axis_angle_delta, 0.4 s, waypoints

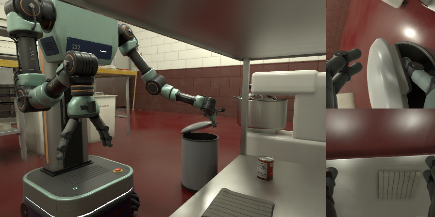R 422 -238 505, 5 0 -100, 0 100 0, 126, tips 0 -75 146, 12 74 147, -12 74 147. L 424 668 470, -23 86 -46, 41 -34 -85, 56, tips 0 37 146, 12 -36 147, -12 -35 147. Camera 943 -580 676, -59 80 -10, 81 59 0

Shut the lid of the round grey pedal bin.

right position: 0.0 0.0 0.0
left position: 1.6 -1.0 -5.1; rotation: 0.42 0.21 -0.88 17.3; gripper: 5.6; thumb: 0.0 0.0 -0.1; index: 0.0 0.1 0.0; middle: 0.0 0.0 0.0
